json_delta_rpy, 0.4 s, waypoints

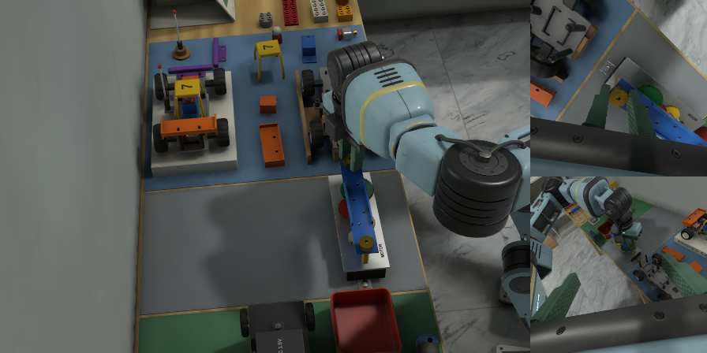R 408 -38 1157, 15 87 -48, 97 -22 -10, 110. L 485 256 873, 0 0 -100, -68 73 0, 24. Base. Camera 373 1171 1887, 18 -63 -75, -97 -23 -5

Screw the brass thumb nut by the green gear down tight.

{"right": {"position": {"x": 0.4, "y": 0.4, "z": -0.4}}, "left": {"position": {"x": 1.6, "y": 1.8, "z": -0.2}, "rotation": {"roll": 0.6, "pitch": 0.0, "yaw": -53.1}, "grip": 0.11}, "base": {"forward": -0.7, "left": 0.1, "turn_left": 0.0}}
